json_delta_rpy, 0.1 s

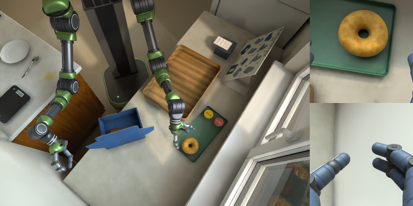R 825 -413 1011, 96 14 -24, 28 -50 82, 30, tips 0 -24 146, 12 22 147, -12 22 146. L 835 251 896, 45 34 -83, 58 -81 -1, 126, tips 0 74 145, 12 -73 146, -12 -73 146. Base. Camera 1046 45 2120, -36 8 -93, 28 96 -3

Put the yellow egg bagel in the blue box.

{}
